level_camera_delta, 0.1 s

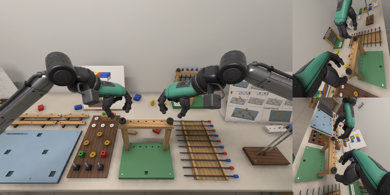R 90 314 296, 2 100 6, -88 -1 48, 38, tips 15 20 124, 23 73 125, 6 73 126, -10 40 64, -22 39 59. L -96 317 300, -1 100 1, -76 0 -65, 37, tips 15 -21 124, 24 -73 125, 6 -73 125, -10 -40 66, -21 -39 60. Base. Head 0 35. Camera 1355, 0 64 77, 100 0 0

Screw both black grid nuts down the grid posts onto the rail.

R499501502496513501499t500500500i500500500m500500500r500500502l500500500 L504515498500501500501t500501500m500500500l501501500 B500500500
